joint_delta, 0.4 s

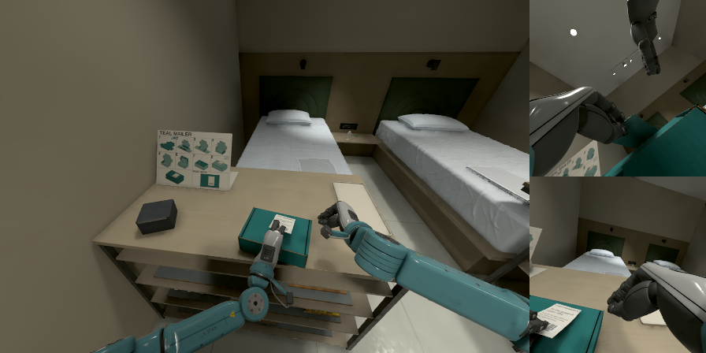R joints 51 46 -63 123 1 -70 106, 546 -143 177, 48 40 -78, 86 -41 31, 0, tips 14 39 124, 21 48 125, 4 49 125. L joints 29 13 -65 87 -88 -51 109, 545 -16 119, 90 -21 -37, -36 9 -93, 0, tips 15 -40 124, 24 -50 125, 4 -51 125. Torso joints 317. Base. Head 4 34. Camera 153 7 591, 83 6 -56, 7 -100 0

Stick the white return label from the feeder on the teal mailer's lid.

Rt501504499i501502500m500500500 L491500487478473485533500t501484493i496512494m501507496 B500500500 E500500
